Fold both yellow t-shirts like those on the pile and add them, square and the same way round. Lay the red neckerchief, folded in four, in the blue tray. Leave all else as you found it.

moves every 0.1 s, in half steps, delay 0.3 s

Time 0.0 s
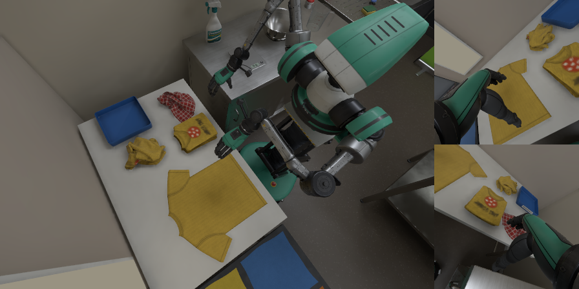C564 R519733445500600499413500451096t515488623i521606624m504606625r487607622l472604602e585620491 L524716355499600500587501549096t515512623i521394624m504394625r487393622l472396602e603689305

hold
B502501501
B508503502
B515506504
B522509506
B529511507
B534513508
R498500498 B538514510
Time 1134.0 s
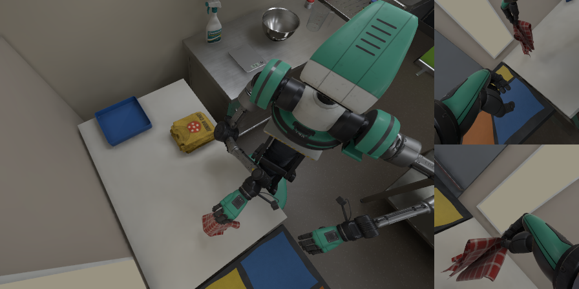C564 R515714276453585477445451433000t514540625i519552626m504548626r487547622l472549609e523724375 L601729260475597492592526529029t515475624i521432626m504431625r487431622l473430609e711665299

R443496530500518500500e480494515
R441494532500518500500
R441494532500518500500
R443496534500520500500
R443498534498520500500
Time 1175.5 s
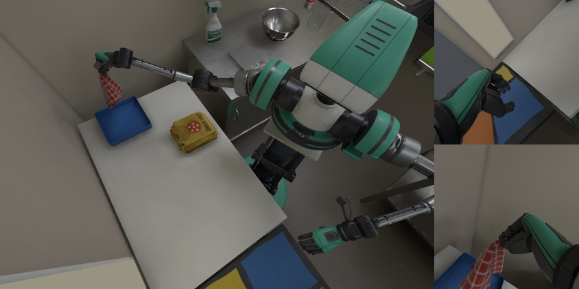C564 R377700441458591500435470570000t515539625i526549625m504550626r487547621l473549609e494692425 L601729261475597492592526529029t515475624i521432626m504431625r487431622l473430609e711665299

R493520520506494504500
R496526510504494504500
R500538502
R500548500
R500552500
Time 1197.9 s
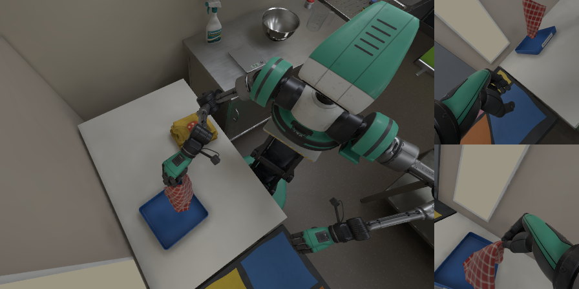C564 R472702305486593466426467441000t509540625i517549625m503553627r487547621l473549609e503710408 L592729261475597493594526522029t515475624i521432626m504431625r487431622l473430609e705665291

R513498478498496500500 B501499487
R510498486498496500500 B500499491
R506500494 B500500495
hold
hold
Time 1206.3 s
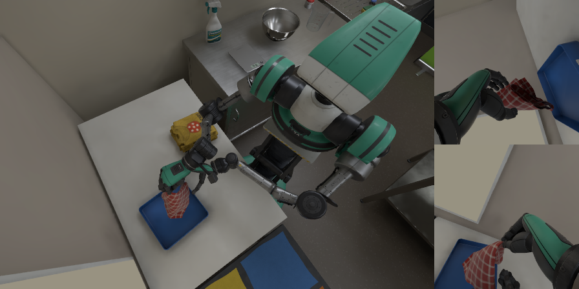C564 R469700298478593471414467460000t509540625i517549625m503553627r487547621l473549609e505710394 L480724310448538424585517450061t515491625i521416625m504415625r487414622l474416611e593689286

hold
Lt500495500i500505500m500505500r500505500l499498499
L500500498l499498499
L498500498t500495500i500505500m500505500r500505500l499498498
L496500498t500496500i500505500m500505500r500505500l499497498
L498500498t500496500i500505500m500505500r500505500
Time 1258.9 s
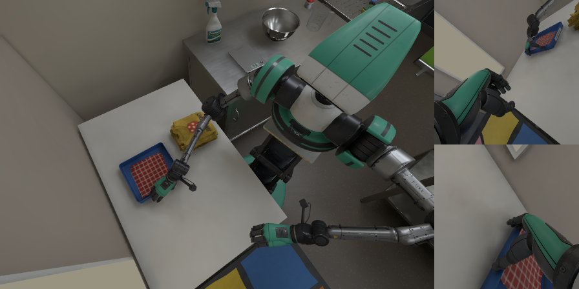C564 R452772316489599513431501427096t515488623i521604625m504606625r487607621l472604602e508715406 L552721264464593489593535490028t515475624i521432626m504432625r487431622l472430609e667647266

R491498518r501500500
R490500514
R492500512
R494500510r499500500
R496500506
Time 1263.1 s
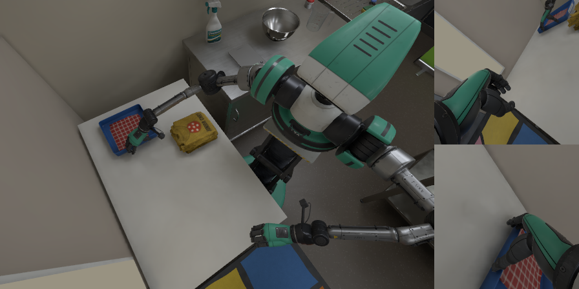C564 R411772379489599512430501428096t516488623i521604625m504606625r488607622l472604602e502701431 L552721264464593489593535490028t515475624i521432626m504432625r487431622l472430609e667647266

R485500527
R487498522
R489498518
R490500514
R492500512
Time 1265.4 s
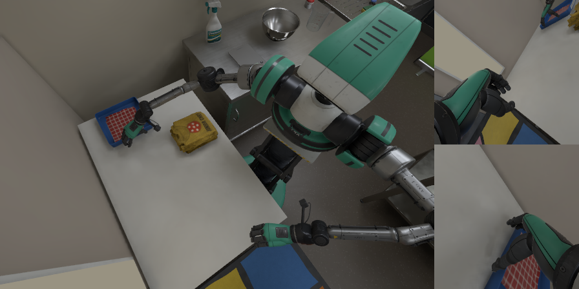C564 R408765384489599512430501429096t515488623i521604625m504606625r488606622l472604602e502697435 L552721264464593489593535490028t515475624i521432626m504432625r487431622l472430609e667647266

R527440469496504500500
R529440467496504500500
R531442465494504500500
R533446465494504498500
R533448465494506498500
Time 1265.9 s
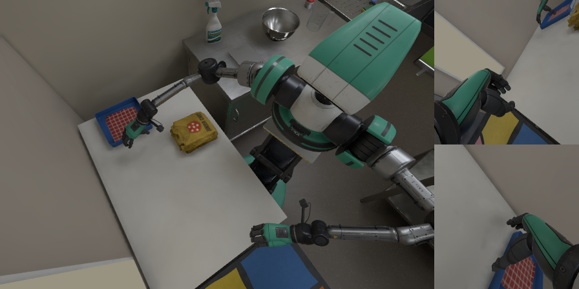C564 R415751376488599510427498431096t515488623i521604625m504606625r488606622l472604602e502690442 L552721264464593489593535490028t515475624i521432626m504432625r487431622l472430609e667647266

R535450461492506500500
R539450459492508500500
R541450459492508500500
R541452459492508500500
R543458459492508498500
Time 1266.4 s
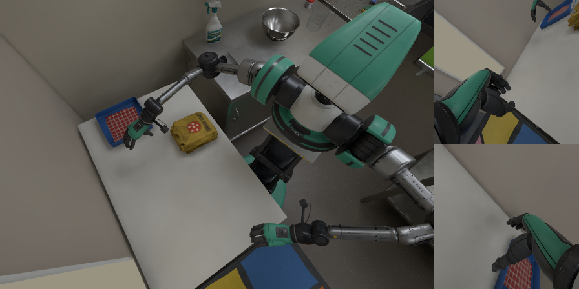C564 R423737366488599504424493436096t515488623i521604625m504606625r488606622l472604602e502686445 L552721264464593489593535490028t515475624i521432626m504432625r487431622l472430609e667647266

R545460459492508498500
R545464457494508500500
R547468456494508500500
R549472456494510500500
R549476456496510500500
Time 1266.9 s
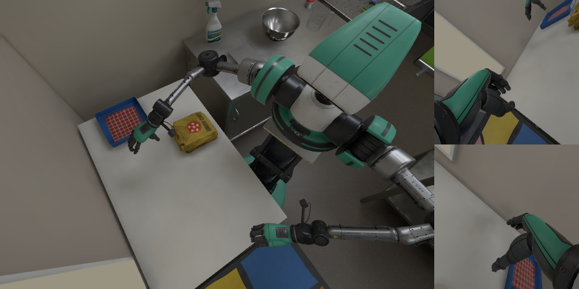C564 R434725355488599498419489443096t515488623i521604625m504606625r488606622l472604602e501686444 L552721264464593489593535490028t515475624i521432626m504432625r487431622l472430609e667647266

R549480456496512500500
R549482458496512500500
R545486463496510500500
R541488467498508500500
R535492471498508500500
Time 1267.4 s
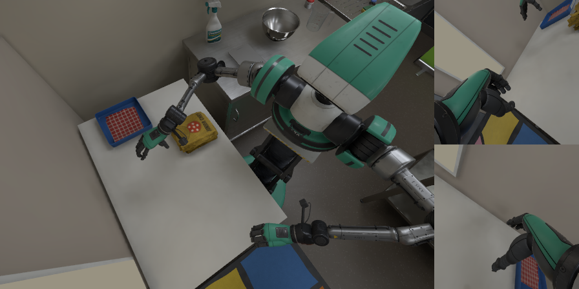C564 R447718343487599495414486452096t515488623i521604625m504606625r488606622l472604602e500692437 L552721264464593489593535490028t515475624i521432626m504432625r487431622l472430609e667647266

R529492475498508502500
R525496479
R520496485500504500500
R514498490
R508498494
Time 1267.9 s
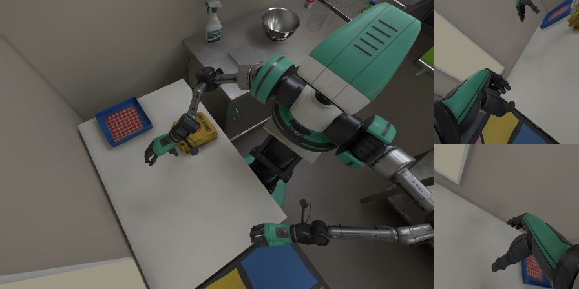C564 R457715335486599494410484459096t515488623i521604625m504606625r488606622l472604602e499697429 L552721264464593489593535490028t515475624i521432626m504432625r487431622l472430609e667647266

hold
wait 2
R500500500
Re498494502
hold
hold
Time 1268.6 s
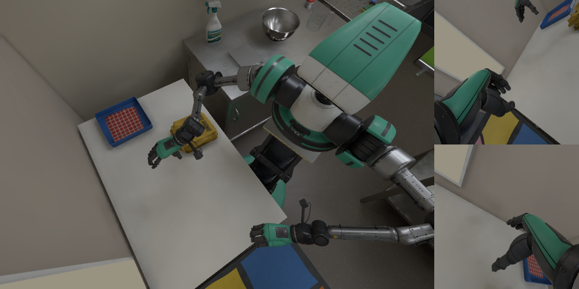C564 R459715333486599494410485460096t515488623i521604625m504606625r488606622l472604602e499698427 L552721264464593489593535490028t515475624i521432626m504432625r487431622l472430609e667647266

hold
hold
hold
hold
hold
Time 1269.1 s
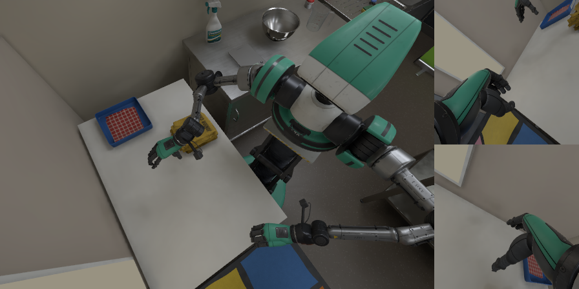C564 R459715333486599494410485460096t515488623i521604625m504606625r488606622l472604602e499697428 L552721264464593489593535490028t515475624i521432626m504432625r487431622l472430609e667647266

hold
hold
hold
hold
hold
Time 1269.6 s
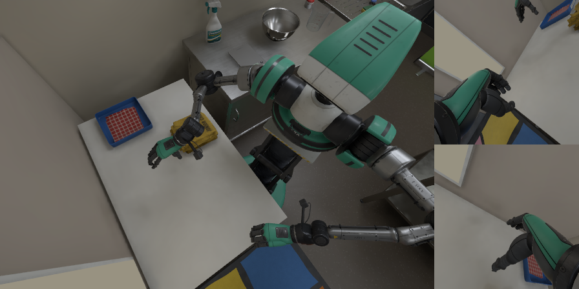C564 R459715333486599494410485460096t515488623i521604625m504606625r488606622l472604602e499697428 L552721264464593489593535490028t515475624i521432626m504432625r487431622l472430609e667647266

done
